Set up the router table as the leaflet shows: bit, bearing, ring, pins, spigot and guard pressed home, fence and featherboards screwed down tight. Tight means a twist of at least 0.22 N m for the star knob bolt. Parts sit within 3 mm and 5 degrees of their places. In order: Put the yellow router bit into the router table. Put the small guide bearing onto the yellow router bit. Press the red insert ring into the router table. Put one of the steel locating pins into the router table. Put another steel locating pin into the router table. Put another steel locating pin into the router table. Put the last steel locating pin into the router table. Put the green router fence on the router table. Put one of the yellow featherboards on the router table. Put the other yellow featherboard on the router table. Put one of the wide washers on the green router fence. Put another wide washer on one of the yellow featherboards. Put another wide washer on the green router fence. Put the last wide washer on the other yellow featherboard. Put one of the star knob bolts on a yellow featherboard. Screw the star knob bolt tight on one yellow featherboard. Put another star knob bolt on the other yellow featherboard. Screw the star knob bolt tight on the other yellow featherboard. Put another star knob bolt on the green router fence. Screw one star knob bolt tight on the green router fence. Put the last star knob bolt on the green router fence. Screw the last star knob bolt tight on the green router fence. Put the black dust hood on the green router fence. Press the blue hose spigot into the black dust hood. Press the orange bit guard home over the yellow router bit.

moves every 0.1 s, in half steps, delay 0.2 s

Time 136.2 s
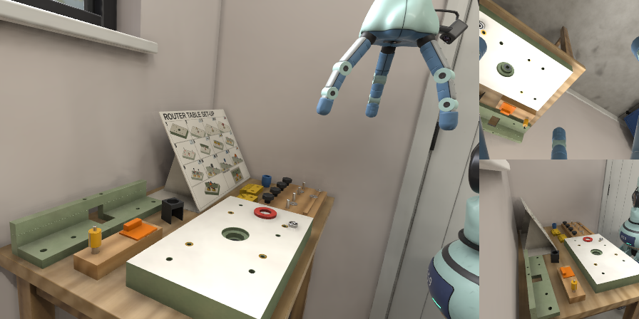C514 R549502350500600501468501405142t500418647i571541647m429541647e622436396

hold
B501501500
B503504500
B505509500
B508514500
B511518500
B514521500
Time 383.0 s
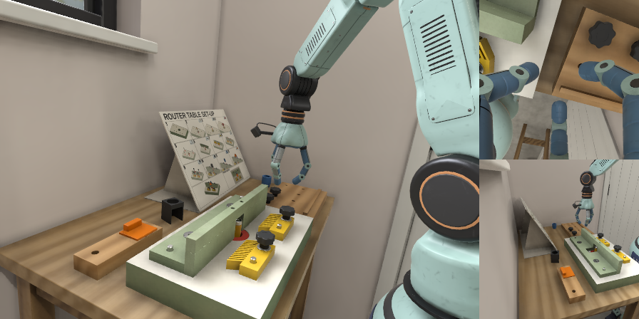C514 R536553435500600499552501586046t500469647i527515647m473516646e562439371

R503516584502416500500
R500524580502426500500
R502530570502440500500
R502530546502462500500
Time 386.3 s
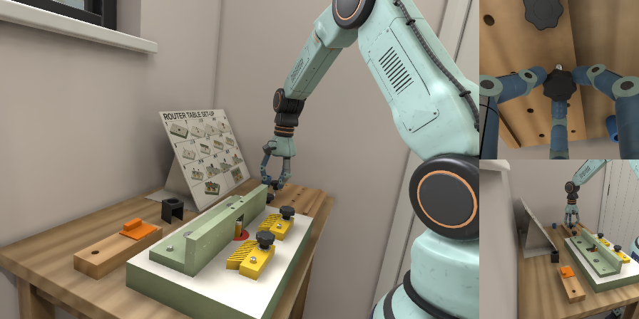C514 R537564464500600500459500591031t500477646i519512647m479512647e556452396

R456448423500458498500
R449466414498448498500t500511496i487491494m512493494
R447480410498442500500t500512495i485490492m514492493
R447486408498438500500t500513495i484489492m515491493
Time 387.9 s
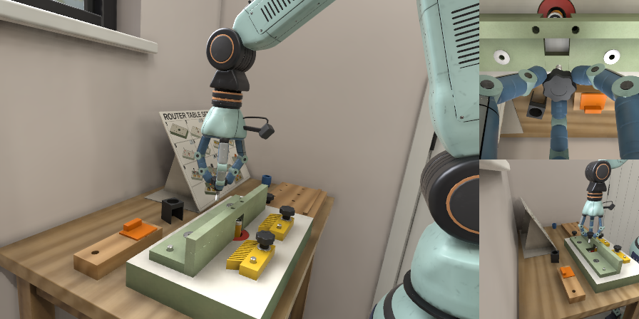C514 R494545389500600501422501438030t500477646i520511647m480512646e561437358

R463522439498472500500
R479528468498488500500
R493524489498496502500t500512495i485490493m512492494
Rt500511496i487491494m511493495
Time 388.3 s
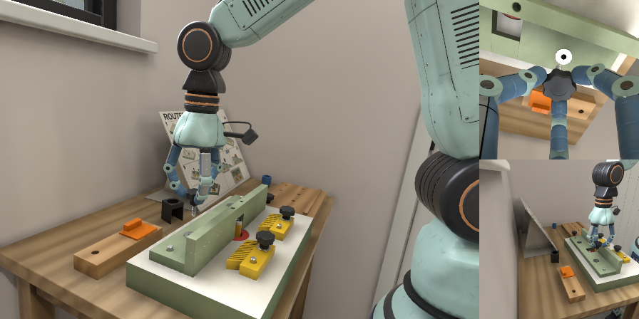C514 R485548374501600501441501419030t500477646i520511647m480512646e556438357

Rt500510496i488491494m510493495
R498500500
Rm510493496
R500508500
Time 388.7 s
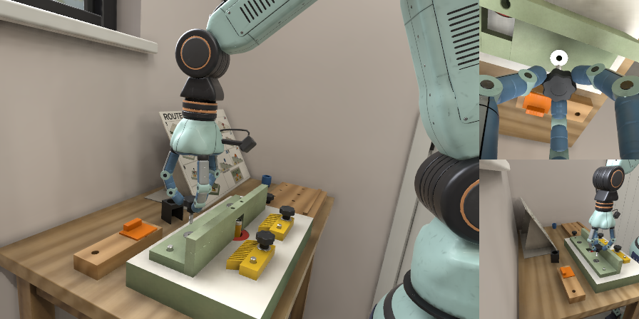C514 R484550373500600500442500419030t500477647i520511647m479512646e554439357

R502522500
R502528500
R502524500
R502518500
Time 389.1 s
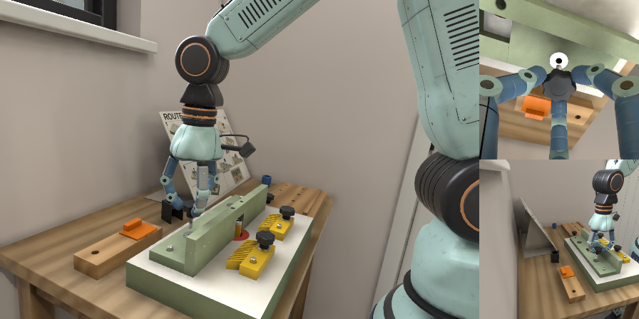C514 R484554373500600500442500419031t500477647i520511647m479512647e553439357

R500510500
R498506500
R498506500
hold
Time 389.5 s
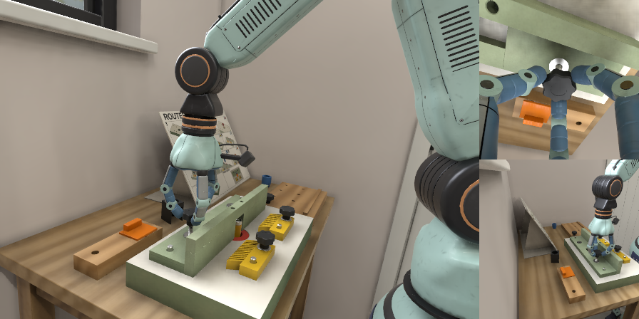C514 R485557373500600500442500419031t500477647i520511647m479512647e551440358

R500502500
hold
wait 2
R500506500
R500514500t501511496i487491494m511492495
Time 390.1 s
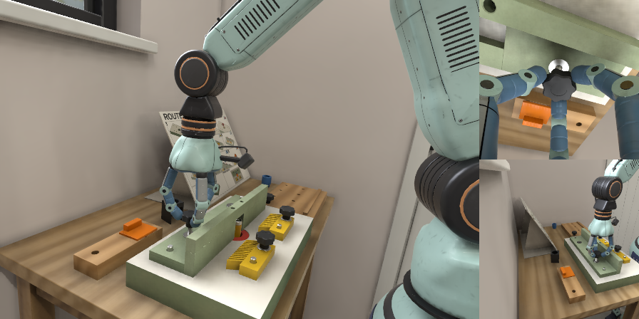C514 R484558373500600500442500419031t500477647i520511647m479512647e550440358

R498518502
R498516502
R498510500
R498506500500508500500t501512495i486490493m512492494
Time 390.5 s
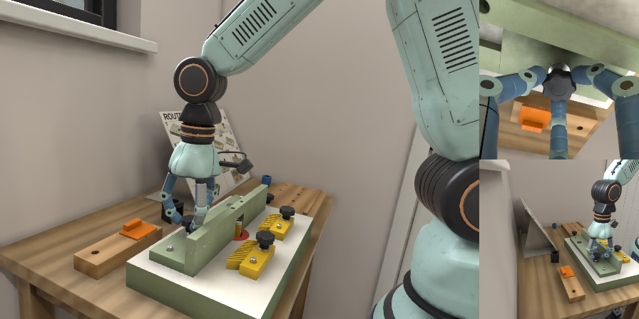C514 R484561374500600500442500419030t500477647i520511647m479512647e549441358

R498506502500546500500t501514494i484489492m513491493
R500506502500584500500t501515494i482488491m514490493
R500506500500602500500t501516493i481489490m514489492
R500506500498600500500t501515493
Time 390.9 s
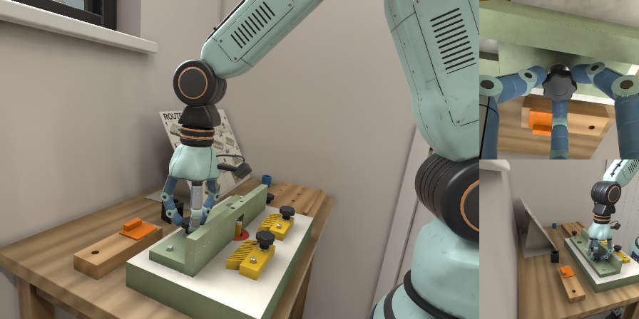C514 R484562373500600500425500434030t500477646i521510647m481512646e548442358

R500504502498562500500t501515493m514488492
R500504502500522500500
hold
Rt501515494i480491491m513487493
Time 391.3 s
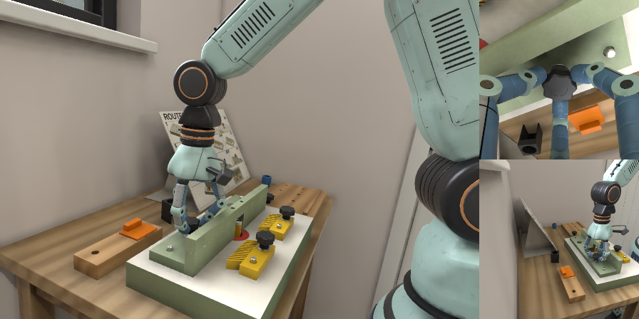C514 R484562373500600500401500485030t500477646i521509646m481513646e548442358

R500500500
hold
hold
hold
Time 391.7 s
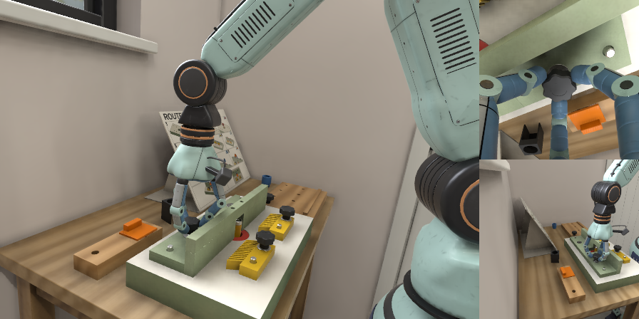C514 R484561373500600500401500485030t500477646i520510647m480512646e548442358

R500500500
hold
hold
hold
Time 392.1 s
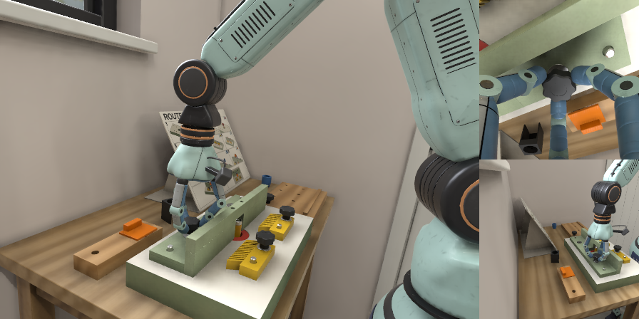C514 R484561373500600500401500485030t500477646i519511647m479511646e548442358

Rt501515493i483489491m515489492
R500502502t500507498i492495497m507495497
R500504502t500499500i500500501m500500501
R500506502t500497500i502501500m498501500
Rt500497500i502501500m497501500
Ri501501499
hold
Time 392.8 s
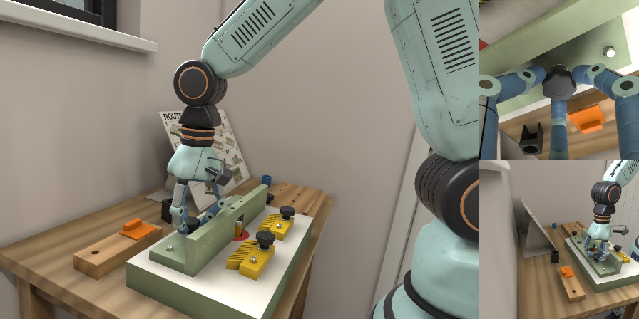C514 R484562373500600500401500485033t500475647i521512648m478512647e548442358

R500494500500492500500
R500486500500476500500
R500482500500462500500
R500482500500452500500
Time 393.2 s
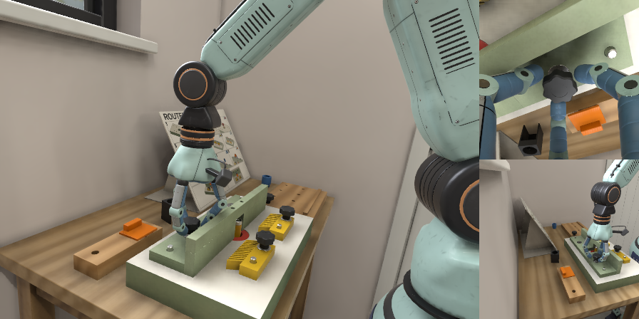C514 R484562373500600500402500483037t500473647i522513647m476513647e548442358

R500486500500460500500
R500494500500482500500i501501500
Rm501501500
hold
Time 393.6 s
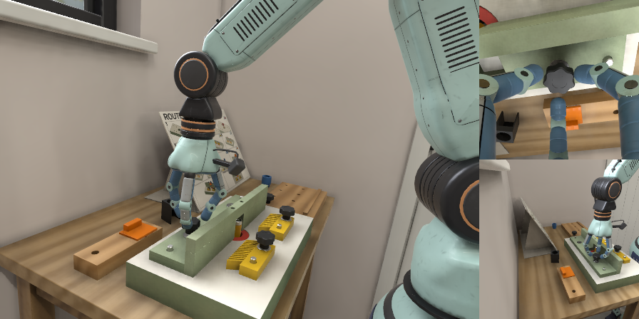C514 R484558373500600500411500454037t500473647i522513647m476513647e550441358

Rt500501500i499499500m502500500
R500500500500482500500t500505500i496497500m505498500
R500500500500452500500
R500500500500434500500t500502499i498499499m502499499
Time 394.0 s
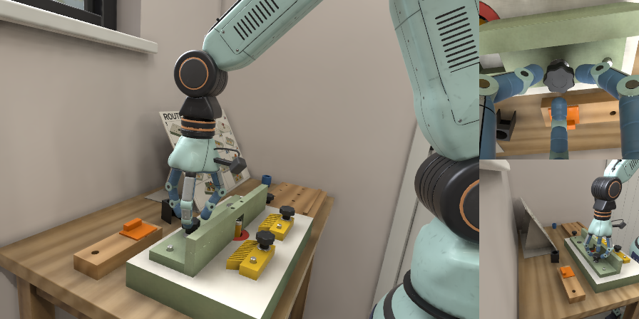C514 R484558373500600500413500451036t500474647i523513647m477513647e550441358

R500500500502430500500t500505498i493496497m507496497
R500500500502428500500t500501500i499499500m501499500
R500502500500428500500t500505499i494496498m506496498
R500506500500464500500t500505499i494496498m506496498
